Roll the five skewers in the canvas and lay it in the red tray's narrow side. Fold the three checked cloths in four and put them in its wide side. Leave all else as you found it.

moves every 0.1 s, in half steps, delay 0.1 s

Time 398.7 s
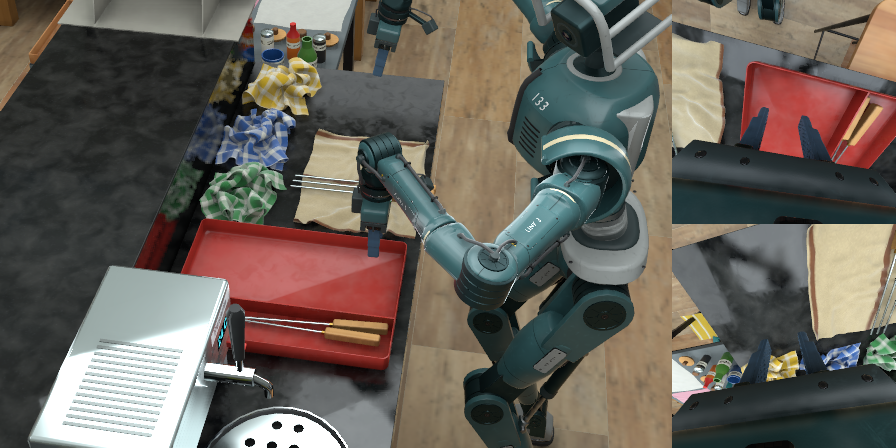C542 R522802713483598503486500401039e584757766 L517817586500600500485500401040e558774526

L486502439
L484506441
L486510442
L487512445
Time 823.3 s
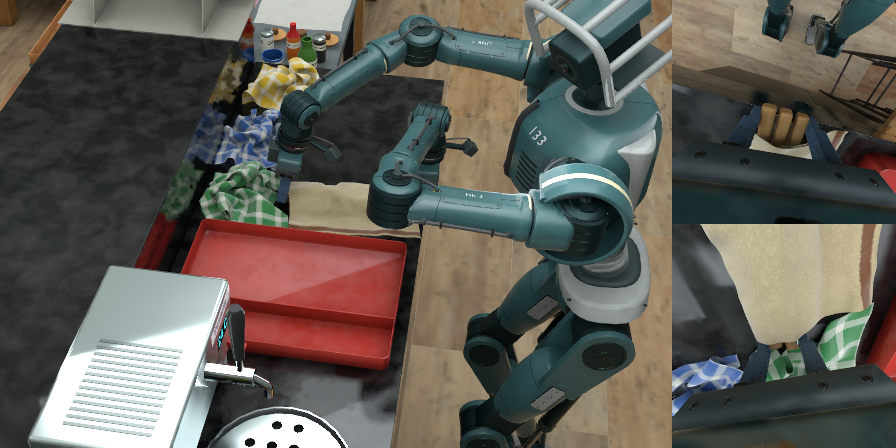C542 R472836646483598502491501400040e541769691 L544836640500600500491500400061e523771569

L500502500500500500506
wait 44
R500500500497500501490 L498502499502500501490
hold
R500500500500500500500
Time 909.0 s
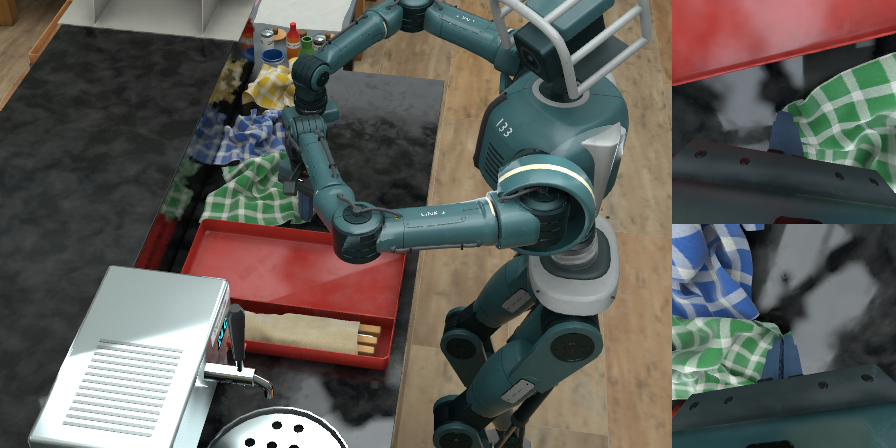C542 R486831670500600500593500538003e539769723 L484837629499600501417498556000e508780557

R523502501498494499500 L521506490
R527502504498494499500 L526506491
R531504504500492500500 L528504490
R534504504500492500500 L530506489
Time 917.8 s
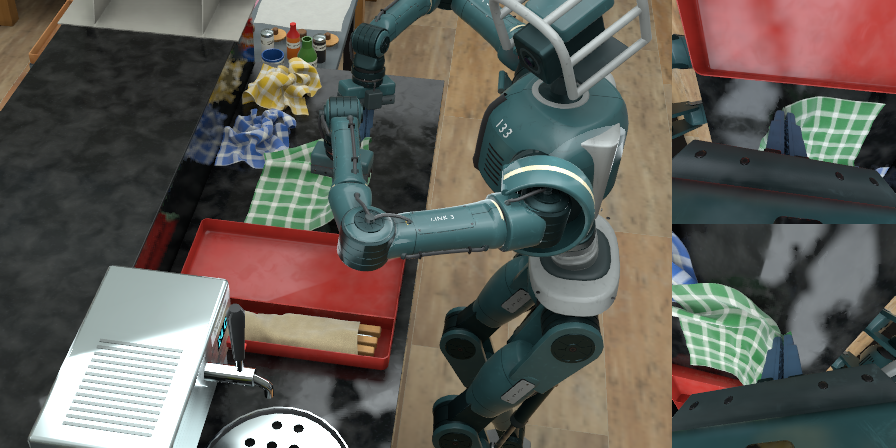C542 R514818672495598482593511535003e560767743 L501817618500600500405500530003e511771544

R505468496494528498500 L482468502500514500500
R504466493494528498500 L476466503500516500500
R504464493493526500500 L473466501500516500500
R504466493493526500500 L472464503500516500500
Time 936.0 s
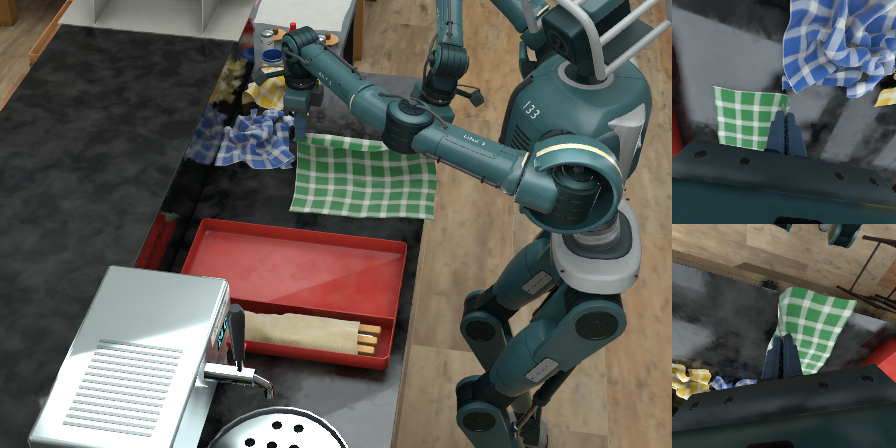C542 R541816661478598503532510406003e561736730 L480816670500600500520500598003e531767614

R498498482503486492500 L499502477501500498500
R501500481503486492500 L499504477
R499500480500486493500 L500504478
R501500481500486493500 L499504480e492492473
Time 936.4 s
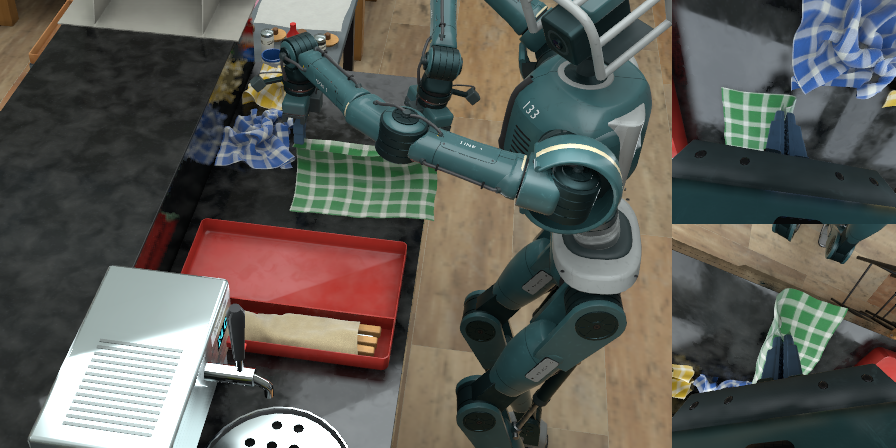C542 R541815657484599503543509410003e558737727 L480816665500600500519500598003e528767607

R501502481501486491500 L497504479
R501504481500486493500 L499506477
R499508480498486492500 L500510478
R499510480498486492500 L500512478
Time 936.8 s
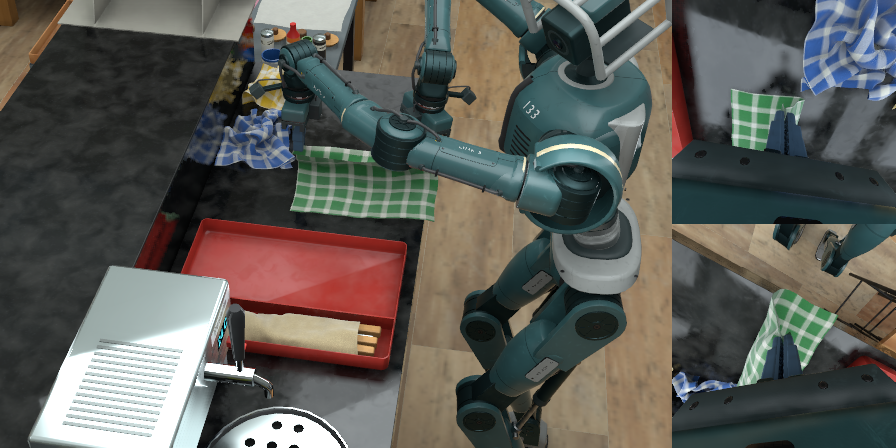C542 R541816653490600502553507415003e555739724 L480817660500600500519500598003e526766601

R501514481500486493500 L499514480
R501516481500486493500 L499516480
R501516481498486492500 L497516479
R500516483500488493500e488510482 L498514482
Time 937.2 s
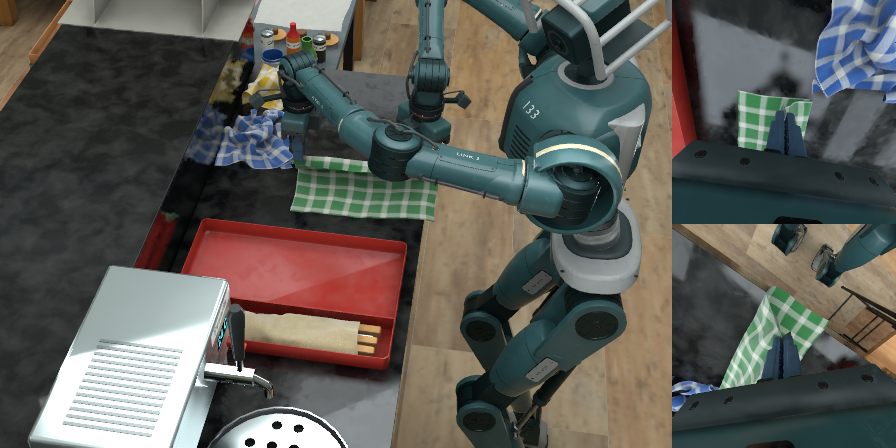C542 R541819649496600501562503422003e552743720 L480820656500600500519500598003e524768595

R500516483501492496500 L500514483
R500516483 L500516483
R500518486 L498518484
R500520486 L499518487
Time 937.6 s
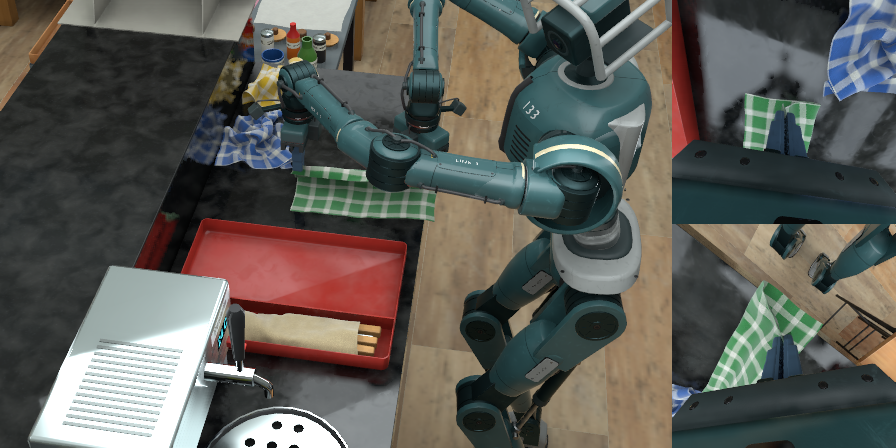C542 R541822645500600500567500426003e549745716 L480824652500600500519500598003e524770591

R499520487 L499518487
R499520487 L499516487
R501520488 L498516489
R500520490 L498516492
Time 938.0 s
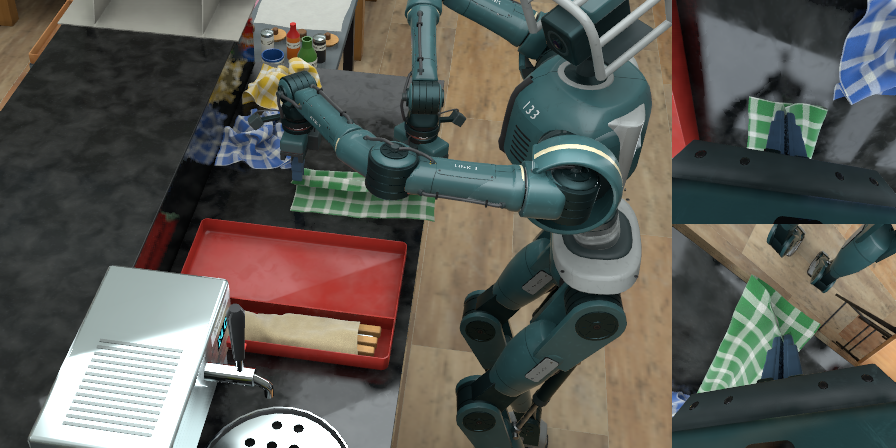C542 R541827642500600500567500426003e547747713 L480828649500600500519500598003e523772588

R500520493 L500518493
R501518496 L499516494
R501518496 L498514496
R501518496 L499514497
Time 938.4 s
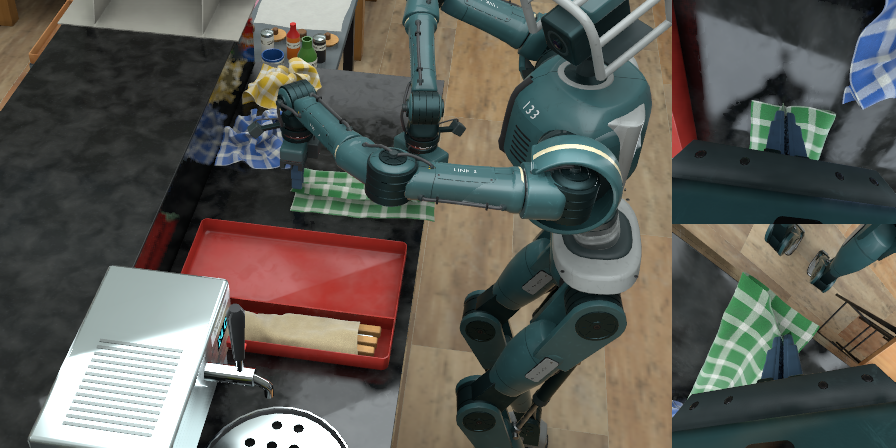C542 R541831640500600500567500426003e545750711 L479831647500600500519500598003e523774586

R499514497 L499514497
R499510497 L499510497
hold
R500502500
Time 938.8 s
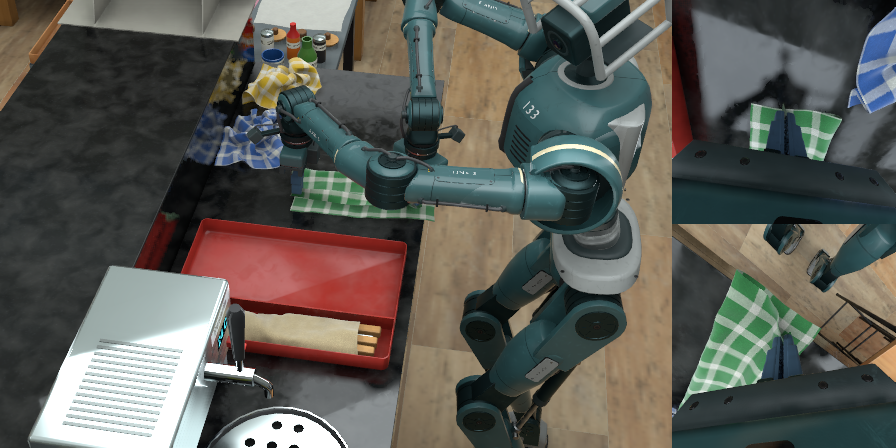C542 R541834639500600500567500426003e545751709 L479834647500600500519500598003e523775586

L500500500
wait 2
R500502500 L499502502
R499506502 L501506503
R498508503 L501508506
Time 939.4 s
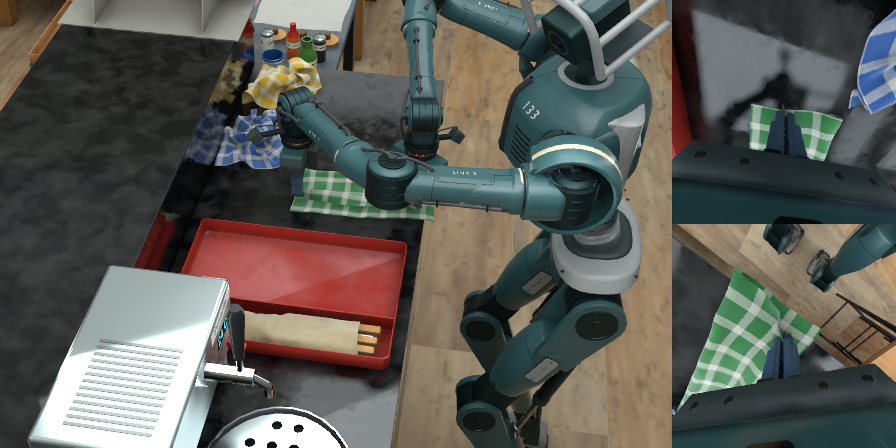C542 R541835639500600500567500426003e544752709 L479834647500600500519500598003e523775586

R498508503e500496500 L501510506
R498506503 L501510503
R496506502 L501508503
hold
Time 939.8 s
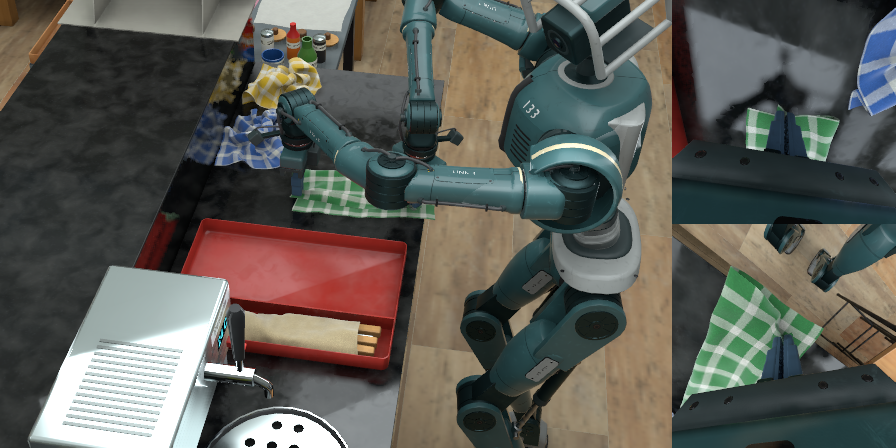C542 R541836640500600500567500426003e544752709 L479836647500600500519500598003e523776586

hold
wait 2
R501500498500500500510 L499502497500500500510
R505500496500500500508 L499502494500500500508
R506500495 L498500492
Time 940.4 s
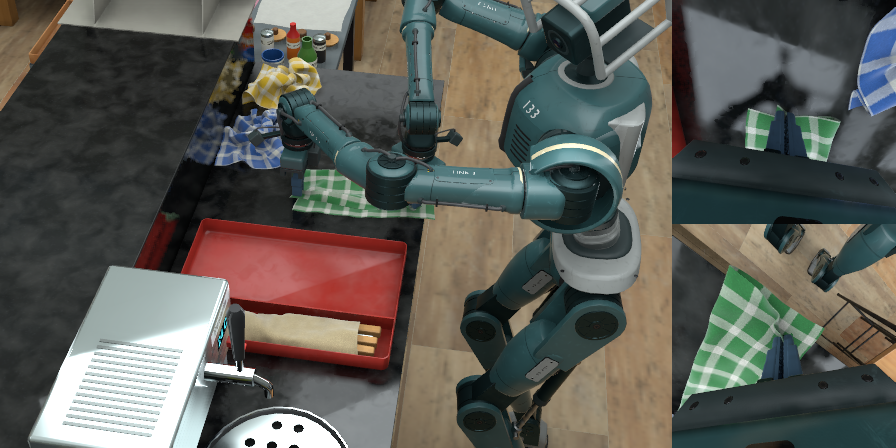C542 R541837640500600500567500426006e544752709 L479836648500600500519500598004e523776586

R504500493500500500506 L498500492500500500506
R504500493 L498500492
R504500493500500500509 L498500492500500500506
R506500495 L497500493
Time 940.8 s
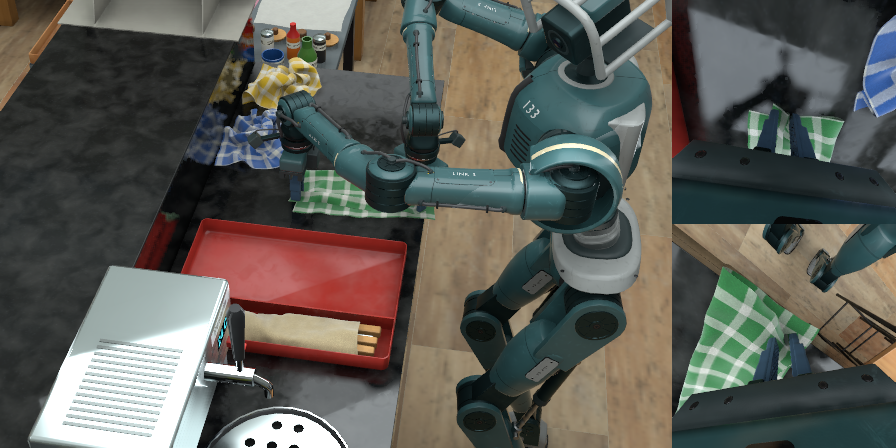C542 R542837639500600500567500426017e544752708 L479836646500600500519500598017e523776585

R505500496500500500505 L499500494500500500506
R505500496 L500500493
R504500493500500500506 L498500492500500500505
R504500493 L497500493
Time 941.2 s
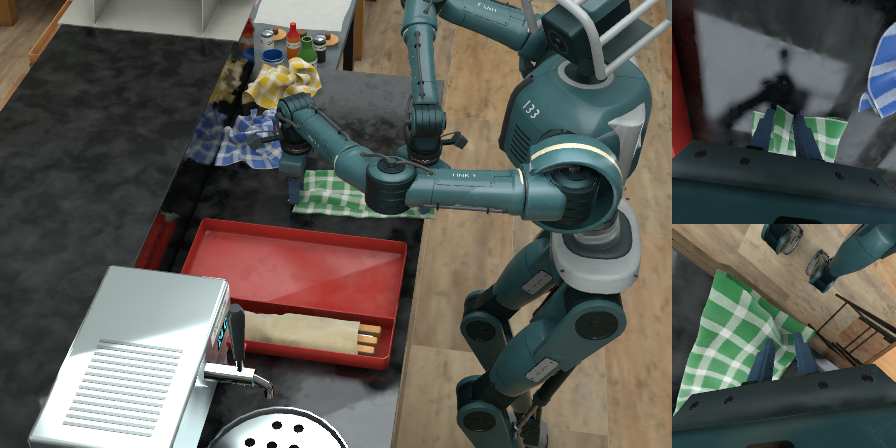C542 R543837638500600500567500426027e544752707 L479836644500600500519500598028e523776583

R503500495500500500505 L497500493500500500505
R505500496 L498500492
R506500495 L500500493
hold
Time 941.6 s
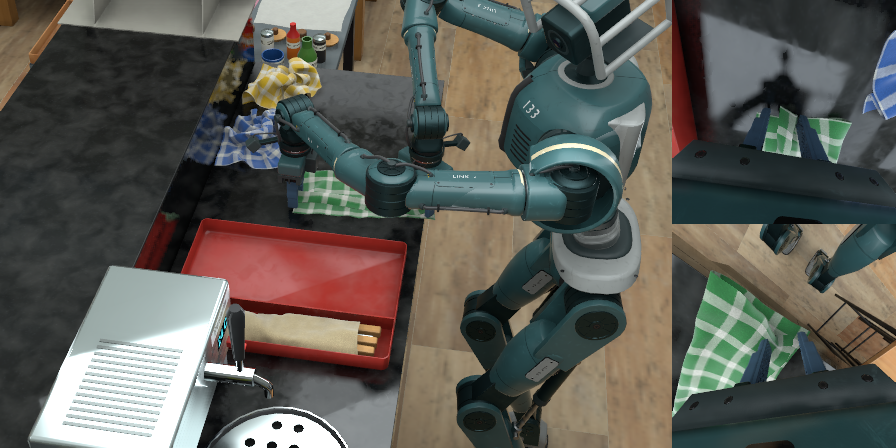C542 R544837636500600500567500426038e544752706 L478836643500600500519500598038e523776582

L500500500
hold
hold
R501490498 L499488497
R501478498 L499476497e499480502
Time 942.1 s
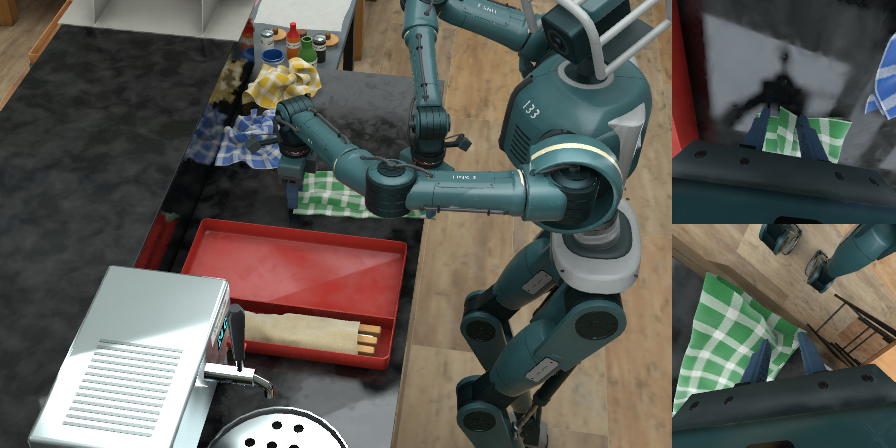C542 R544836636500600500567500426038e544752705 L478836642500600500519500598038e523776582

R502466497 L499466497
R503460495 L499460497
R503458495 L499458497
R502460497 L498460496
